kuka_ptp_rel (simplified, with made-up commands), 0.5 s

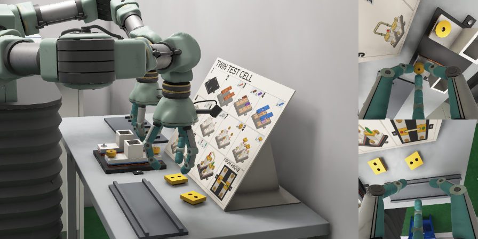R joints 113 70 -113 116 -116 102 -40, 411 -379 99, 0 1 -100, -61 -79 -1, 55, tips 0 -35 146, 31 17 147, -31 18 147. L joints 105 6 -112 98 -100 80 -60, 448 -33 58, 0 0 -100, -55 -84 0, 22, tips 0 22 146, 13 -11 145, -16 -8 146. Torso joints 338. Base. Camera 10 -1537 535, 32 91 -27, 95 -32 4

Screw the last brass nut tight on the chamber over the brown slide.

R: PTP_REL {A1 -0.03, A2 -0.06, A3 0.00, A4 -0.07, A5 0.02, A6 -0.02, A7 0.00}
R: GRIP(55.3)
L: PTP_REL {A1 1.67, A2 0.39, A3 0.89, A4 0.07, A5 1.32, A6 1.33, A7 -1.20}
L: GRIP(29.3)
L: SET_thumb({thumb_x 0.0, thumb_y 1.2, thumb_z 1.0})
L: SET_index({index_x 6.6, index_y -1.7, index_z 1.6})
L: SET_middle({middle_x -5.0, middle_y -3.7, middle_z 1.3})
